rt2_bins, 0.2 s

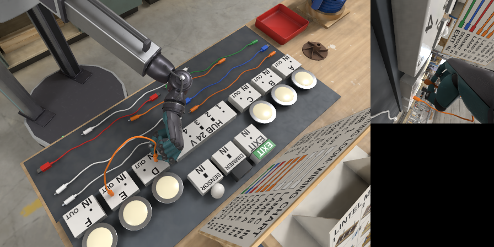R 784 -276 76, -36 -87 -33, 92 -39 0, 0, tips 18 36 105, 20 56 104, 7 32 71, -7 28 66, -17 29 62. Base. Camera 984 -482 769, -22 44 -87, 89 46 1

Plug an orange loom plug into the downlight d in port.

0 128 128 126 126 128 130 255 128 128 128 128 128 128 128 128 128 128 128 128 128 128 128 128 128 128
